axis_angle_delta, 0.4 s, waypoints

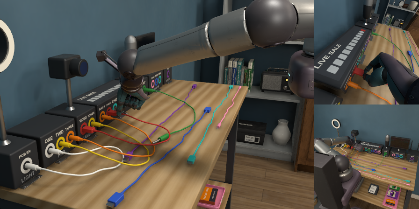R 633 137 848, 44 0 -90, -4 -100 -2, 0, tips 13 41 123, 16 56 126, 6 45 62, -10 43 56, -22 42 51. Base. Camera 184 998 1196, 33 -89 -32, -94 -35 0

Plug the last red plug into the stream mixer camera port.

position: 0.4 -0.1 -0.1; rotation: -0.37 -0.60 0.71 2.0; gripper: 0.0; thumb: 0.5 2.3 -1.1; index: 0.6 -3.2 -1.7; middle: 0.0 0.0 0.0; ring: 0.0 0.0 0.0; little: 0.1 -0.1 0.1
base: 0.1 0.0 0.0
